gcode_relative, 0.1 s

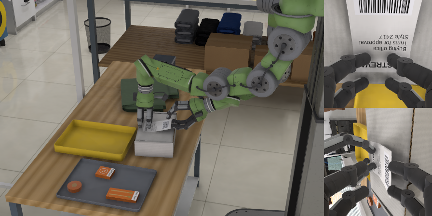R 464 -15 110, 90 0 -44, -44 1 -90, 26, tips 18 -21 147, 18 21 147, -18 20 147, -18 -20 146. L 574 -16 85, 3 0 -100, 0 100 0, 20, tips 18 19 147, 18 -17 147, -18 -20 147, -18 18 147. Base. Camera 344 1666 1141, 8 -86 -50, -100 -9 -1

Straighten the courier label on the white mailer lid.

T1 G91 G1 X0.0 Y0.0 Z0.0 A0.0 B0.0 C0.0 S25.1
T2 G91 G1 X0.0 Y0.0 Z0.0 A0.0 B0.0 C0.0 S24.7
T2 M100 (ring) 0.0 1.5 -0.6
